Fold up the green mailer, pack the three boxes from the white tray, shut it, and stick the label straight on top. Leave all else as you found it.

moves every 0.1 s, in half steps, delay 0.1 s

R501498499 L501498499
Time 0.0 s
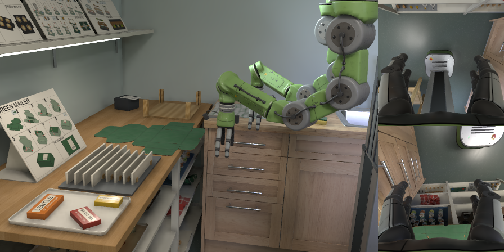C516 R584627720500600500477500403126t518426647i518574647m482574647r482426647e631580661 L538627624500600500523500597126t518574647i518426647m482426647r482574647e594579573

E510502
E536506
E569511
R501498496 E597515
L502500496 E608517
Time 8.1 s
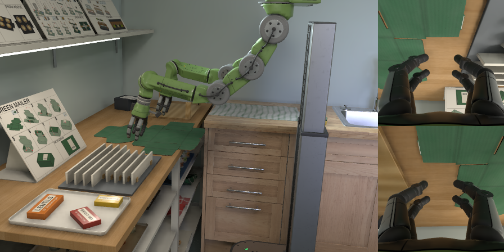C516 R469634802475597505480500402049t518467647i518533647m482533647r482467647e557575770 L445634686475597505479500402050t518533647i518467647m482467647r482533647e535580666

R504558499 L502558500
R503544497500502500500 L504540499
R503522497 L504520499
hold
R506508499 L503504497
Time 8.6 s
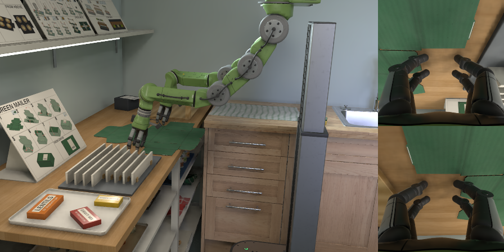C516 R469646802475597505479500402049t518467647i518532646m482533647r482467647e556576771 L445646686475597505479500402049t518533647i518468646m482467647r482533647e536581666

hold
Ri500501501
R506506499 L504504499
R516506497i500502501 L514504497
R527504492 L525502493i500499501
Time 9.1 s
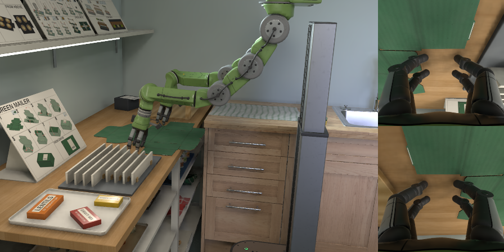C516 R469646802475597505479500402049t518467647i518532646m482533647r482467647e556576771 L445646686475597506480500402049t518533646i518467646m482467647r482533647e536580666

R538504478500498500500 L544502476498498500500t500501500
R545504464500496500500 L559502461498496500500
R547504453502494500500 L565502451498496498500
R545504454 L561504452500496498500
R532504467500496498500i500503501 L544504464
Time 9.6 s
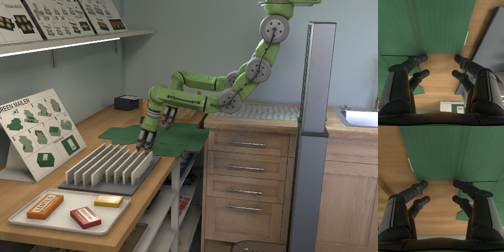C516 R478646795475597505482500402049t518467647i518532646m482533647r482467647e565582766 L457646679475597505482500402052t518533646i518466647m482467647r482533647e547587662

R521500481 L524498481498504498500i500501500
R520472488492498493500i500504501 L508468500493528497500
R532444485486498491500 L501438516491556494500i500501500
R560450473483498489500i500501500 L515444544488570492500
R592478460483498487500i500499499 L537472568490572492500
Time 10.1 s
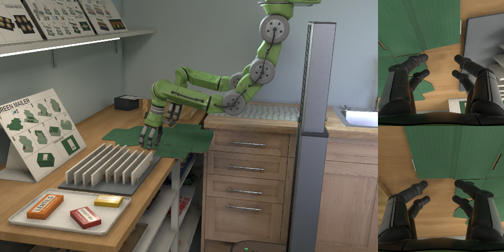C516 R485639789479598498483494402052t518467647i518535647m482533647r482467647e570584764 L461639677479598506458497409051t518534646i518467647m482467647r482533647e551589660

R609496454485498487500i500498499 L552492581490572492500
R611500456485498489500 L553496585490570492500
R609502456483498487500 L551500585490568492500
R605502455483498487500 L549502586490568492500
R605502455483498487500 L549502586490568492500
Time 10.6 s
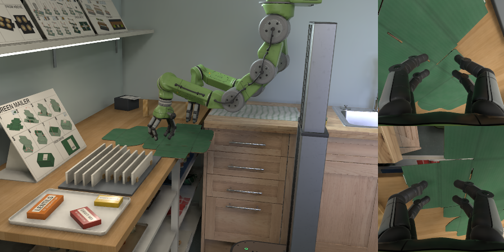C516 R512639777488598485484483403050t518467647i518533647m482533647r482467647e588588758 L474637699490599506412494452051t518534646i518467647m482467647r482533647e551587666

R601502456483498487500 L549502586490568492500
R575500468488498490500 L551502585492568491500
R543498481 L550500579492564493500
R517498492497500497500 L534500556495546495500
R505500497 L518500529497524496500
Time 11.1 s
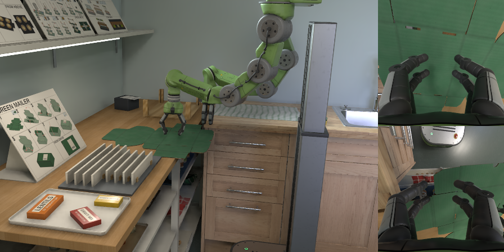C516 R530639769495597475484475405050t518467647i518533646m482533647r482467647e603589753 L487638720499600500401499510051t518534646i518467647m482467647r482533647e551584676

L506500511500508498500
hold
hold
hold
Ri500511500m500510500
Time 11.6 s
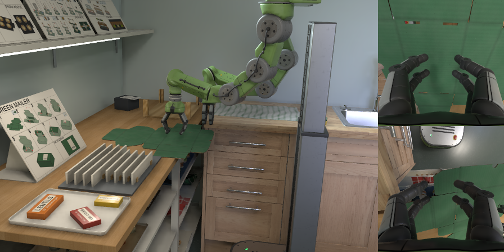C516 R530639769496597475483474405050t518467647i518533646m482533647r482467647e603589753 L488638723500600500401500517051t518534646i518467647m482467647r482533647e551583679

Ri500518500m500518500
Ri500518500m500518500
Ri500518499m500518499
Ri500518497m500518497
Ri500518496m500518496
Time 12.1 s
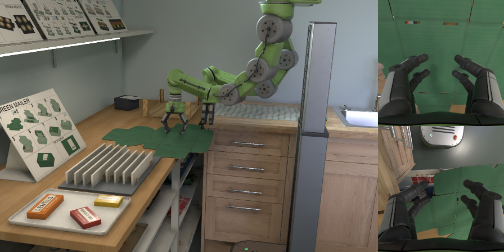C516 R530639769496597475483474405072t518467647i518555647m482554647r482467647e603589753 L488638723500600500401500517051t518534646i518467647m482467647r482533647e551583679

Ri500518495m500518495
Ri500516495m500517495
Ri500513496m500513496
Ri500510497m500510497
Ri500508498m500508498
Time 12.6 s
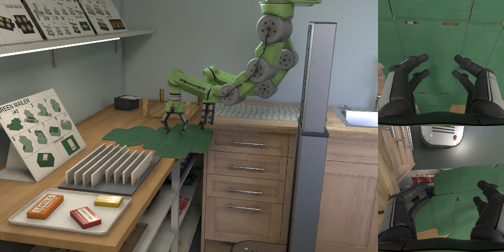C516 R531639769496597475483474405096t518467647i518579640m482579640r482467647e603589753 L488638723500600500401500516051t518534646i518467647m482467647r482533647e551583679

Ri500507498m500507498
R502504498i500507498m500507498 L502502498t500503500i500497500m500497500r500503500
R502530498i500507497m500507497 L504518499t500508500i500491500m500491500r500509500
R503558495i500507497m500507497 L506536501t500509500i500490500m500490500r500510500
R503568485i500507496m500507496 L506544501
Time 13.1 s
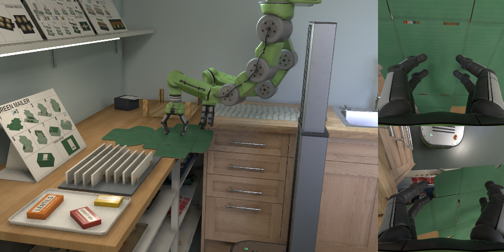C516 R531645769496597475483474405109t518467647i518592636m482591636r482467647e603590752 L488642723500600500401500517064t518540646i518460647m482461647r482539647e551584678

R500558473i500507496m500507496 L504542501
R497520458i500507496m500506496 L502526500
R495480448i500506496m500506496
R493448458i500505496m500505496 Li500501500
R496432470m500505497e500482500
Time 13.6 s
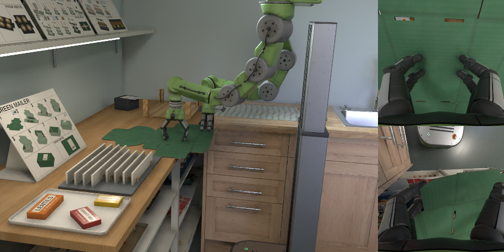C516 R530649760496597475483475405121t518465647i518602630m482600631r482467647e605592751 L488647723500600500401500517070t518543646i518457647m482457646r482543646e551584679

R493430467
R492440453 Li500501500
R491456439
R489474431 Lr500501501
R489496427 Lm500500501
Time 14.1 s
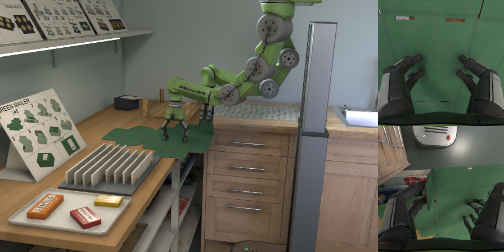C516 R528635749496597475483475405121t518466647i518603629m482604628r482466647e605589751 L488647723500600500401500517071t518543646i518456646m482457646r482542646e551584679

R489518429
R492542440
R493554457 Li500502501
R497540476
Lr500502500
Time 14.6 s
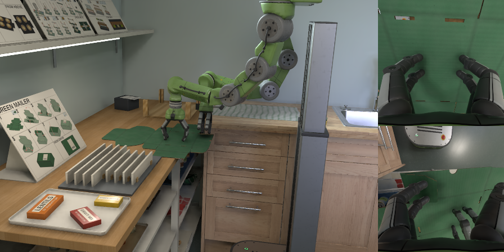C516 R525643733496597475483475405120t518466647i518603629m482604628r482466647e604591751 L488647723500600500401500517070t518543646i518457647m482457647r482542647e551584679

hold
hold
R506468529
R511438561
R508440588 Lr500502501
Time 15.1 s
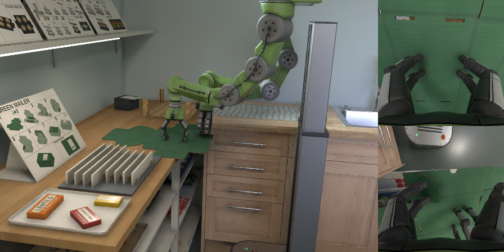C516 R525639737495597475483474405120t518466647i518603629m482604628r482467647e604591751 L488647723500600500401500517070t518543646i518457647m482457647r482543646e551584679

R499462602 L505506497
R472478602 L510490498
R444486592 L514472497
R419492572 L528472498i500499500
R404492557 L542488497r500499499
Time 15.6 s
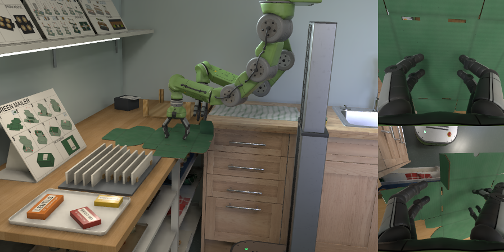C516 R518632761496596474483474405120t518467647i518603629m482604628r482467647e596587754 L490643723500600500401500517069t518543646i518458647m482457647r482545647e552584678

R398492550 L540516498m500500499
R398492548 L526530499500502502500r500499499
R398496550 L514524499502502510500
R396498549 L510508498504500518500
R395506543 L509502496505500522500
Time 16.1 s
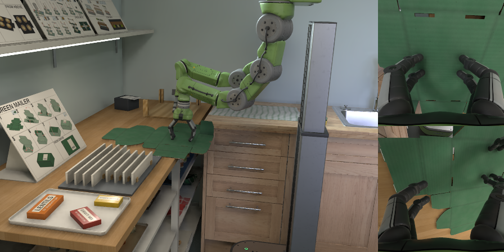C516 R492631774497597474483474405120t518467647i518603629m482604628r482467647e569580764 L497647723495600501402495517070t518543646i518457647m482457646r482543646e559588675

R399516536 L509502496505500523500
R435536520 L507502496503500526500i500499500
R474550501 L507504496503500524500m500499501r500499501
R498556482 L505504497503500516500
R499546467
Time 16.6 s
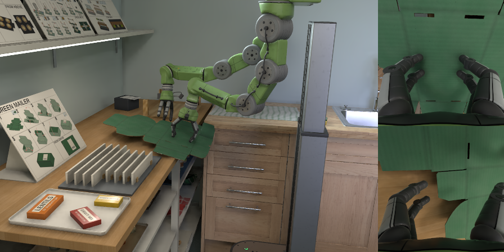C516 R475639779497597474483474405120t518467647i518603629m482604628r482467647e549569771 L498646723476597504404476517070t518543646i518457646m482457646r482543647e569592669

R494528452
R490510445 L500508498500498500500
R494502462 L498510498497498486500
R498496482 L494514499494500473500
R494478483 L492520500493500467500m500499501
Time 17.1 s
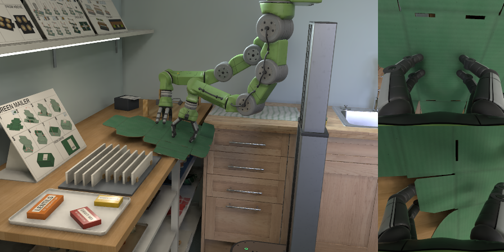C516 R473644769496597475483475405122t518465647i518603629m482604628r482467647e550571766 L498646723481598504403481517070t518543646i518457646m482457646r482543647e569592669

R492458471 L494524499493500469500r500500499
R489450457 L498522498496500480500i500500501
R491456447 Lr500501500
R489470439
R490488435 L505518497498498500500i500502501m500501501
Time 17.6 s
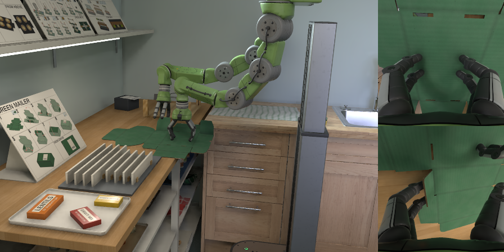C516 R471634758495597475483475405121t518466647i518603629m482604628r482466647e549571760 L496647723500600501402500517072t518543646i518455646m482456646r482542646e557587676

R491508437 L505518497m500502501r500502501
R492526440 Li500502501
R492544451 Li500502501
R494552462 Lr500502501
R498536480 Li500502501
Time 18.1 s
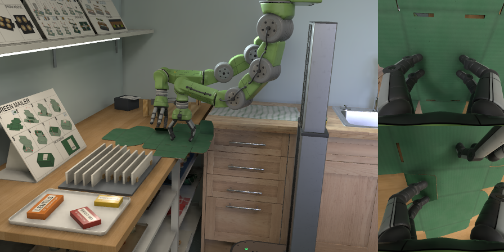C516 R468641745496597475483475405121t518466647i518603629m482604628r482466647e547571755 L496647723500600500402500517071t518543646i518456646m482456646r482542646e557587676

Li500503501
hold
Lm500502501r500502501
Rt500480501i500471517m500470518 Lr500502501
Rt500481500i500462518m500462518
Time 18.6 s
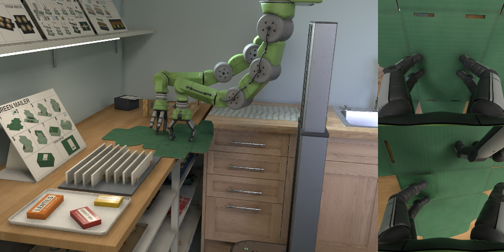C516 R468643743496597475483475405120t518467647i518603629m482603629r482467647e547571754 L497647723500600500402500517071t518543646i518456647m482457647r482543646e557587676

R502502502t500485500i500463514m500463515 Li500503501
R505486513t500491499m500479504 Lr500503501
R506466527t500495500i500486501m500485501 L504518497
R507456542t500498500i500487500m500488500
R510464549500500500500t500502500i500488500m500487500
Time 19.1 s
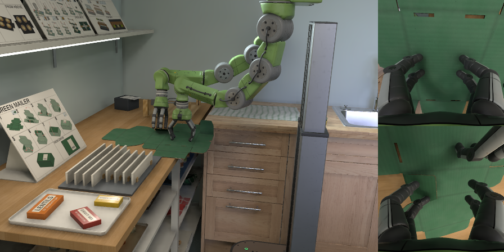C516 R469638746495597475483475405093t518450647i518559647m482559646r482467647e548571755 L496647723500600500402500517071t518543646i518456647m482457647r482542646e557587676

R517484552510500498500t500506500i500488500m500488500
R523502552520500496500t500509500i500488500m500488500
R525514552523500495500t500509500i500488500m500488500 Lr500503501
R524516548522500495500t500508500i500488500m500488500
R516512529514500497500i500495500m500495500
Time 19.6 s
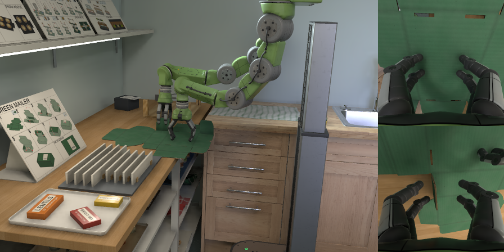C516 R474637760497599487483487402065t518459647i518541646m482541646r482467647e552573758 L497647723500600500402500517070t518543646i518457647m482457647r482543647e557587676

R506504511t500505500i500495500m500495500
Rt500505500i500496500m500497500 Li500504500r500504501
Rt500512498i500482497m500482497r500517496
Rt500502500i500498500m500498500r500500499
Rr500497500
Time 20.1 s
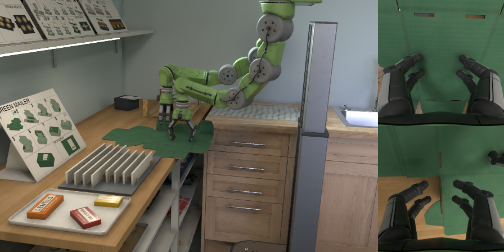C516 R476638762498600491483491402041t518470646i518528645m482528645r482474645e553574758 L497647723500600500402500517070t518543646i518457647m482457647r482543647e557587676

R498502502
R497504503
Ri500501500 Lm500501500
hold
Li500504501
hold
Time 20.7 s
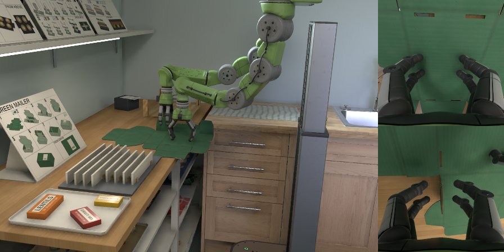C516 R475638763498600491483491402050t518467647i518533646m482533646r482467646e553574758 L497647723500600501402500517070t518543646i518457646m482457646r482543647e557587676

Rt500480500i500513500m500491502r500509502
Rt500479500m500486498r500514499
Rm500485498r500514498
Rm500484496r500516496
Rm500487497r500514497
Rm500487497r500512497
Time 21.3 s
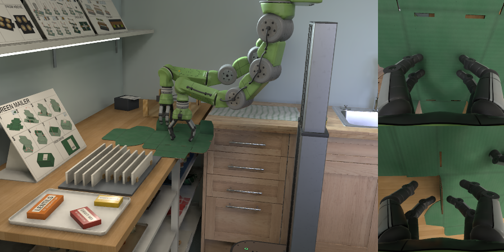C516 R475638763498600491483491402082t518447647i518545647m482518645r482482645e553574758 L497647723500600500402500517070t518543646i518457647m482457646r482543647e557587676

Rm500488497r500512497
Rm500490497r500510497 Lr500504500
Rm500488496r500512496
Rm500487495r500512495
Rm500486493
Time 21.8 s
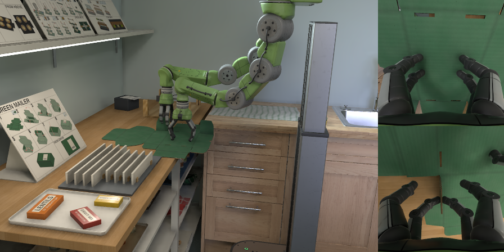C516 R475638763498600491483491402083t518446647i518546646m482507644r482493644e553574758 L497647723500600500402500517070t518543646i518457647m482457646r482543646e557587676

Rm500484491r500512495 Lr500504501
hold
R510496498
R525486493
R541484489
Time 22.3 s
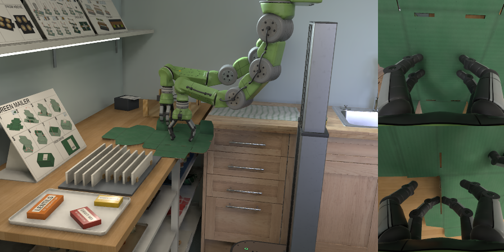C516 R477636762498600491482491402083t518446647i518546646m482506643r482492644e555575757 L497647723500600500402500517070t518543646i518457647m482457647r482543646e557587676

R549488490
R553494491 Lr500505501
R553502491
R551510489
R550518487 Li500505501
